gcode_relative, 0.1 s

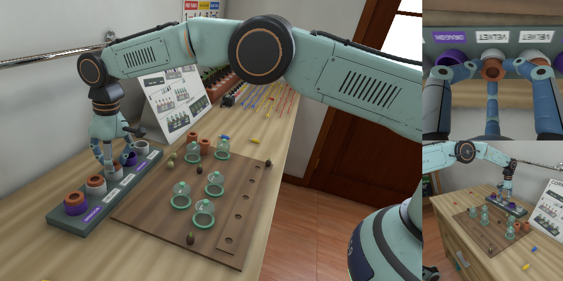R 682 7 66, -1 0 -100, 46 89 -1, 33, tips 0 -24 147, 21 12 146, -21 12 147. Base. Camera 279 454 481, 26 -83 -49, -93 -35 11

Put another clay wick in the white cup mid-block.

G91 G1 X0.0 Y0.0 Z0.0 A0.0 B0.0 C0.0 S38.8
M100 (thumb) 0.0 -2.6 0.1
M100 (index) 2.3 1.3 0.1
M100 (middle) -1.5 1.3 0.2
